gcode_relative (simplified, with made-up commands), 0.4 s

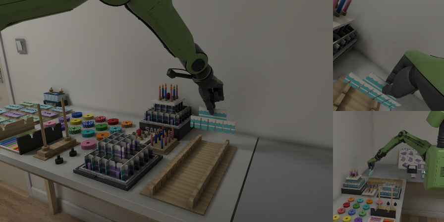R 590 -580 140, 10 -19 -98, 98 -14 13, 0, tips 15 41 125, 16 54 126, 7 43 67, -10 41 59. Base. Camera -161 -729 367, 88 37 -29, 39 -92 0

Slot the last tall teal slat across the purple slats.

G91 G1 X0.0 Y0.0 Z39.6
